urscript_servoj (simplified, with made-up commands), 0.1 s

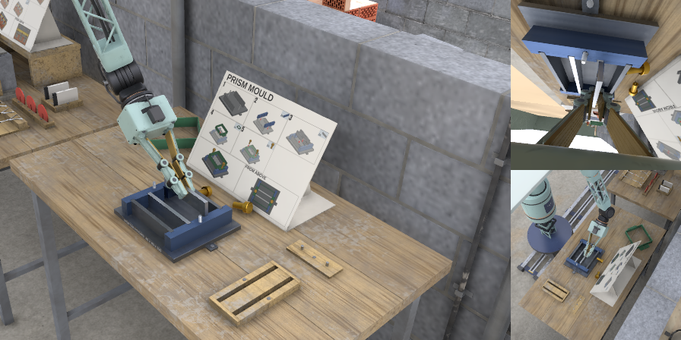R joints 5 46 114 106 -53 -25, 706 -322 89, -7 -77 -64, 100 -9 -1, 9. Torso joints 138. Base. Camera -119 -1275 912, 64 56 -52, 68 -73 5
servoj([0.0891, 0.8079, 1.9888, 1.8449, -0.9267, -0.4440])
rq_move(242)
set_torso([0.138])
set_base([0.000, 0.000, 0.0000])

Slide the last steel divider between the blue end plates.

servoj([0.0875, 0.8082, 1.9981, 1.8384, -0.9248, -0.4327])
rq_move(254)
